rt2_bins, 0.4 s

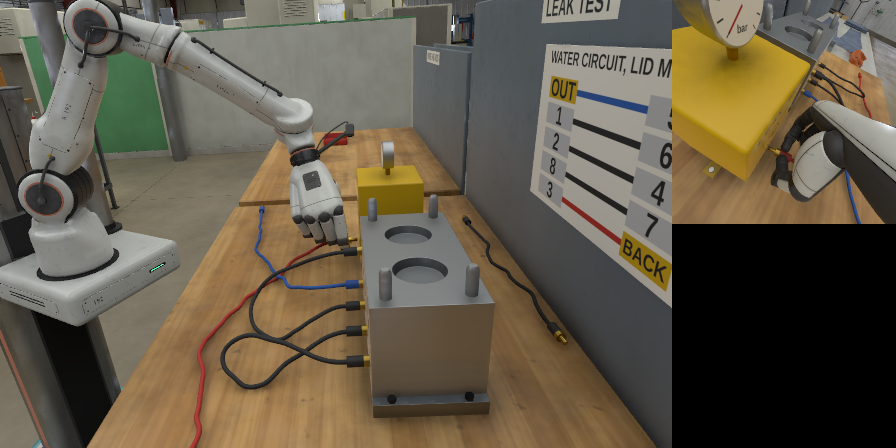R 611 272 36, 13 26 -96, 55 -82 -16, 1, tips 26 50 155, 27 80 157, 9 65 88, -15 62 78, -32 60 71. Base. Camera 1045 -530 464, -45 81 -38, 88 47 -6

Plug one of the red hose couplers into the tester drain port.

0 127 127 129 128 128 128 255 128 128 128 128 128 128 128 127 129 128 128 128 128 128 128 128 128 128
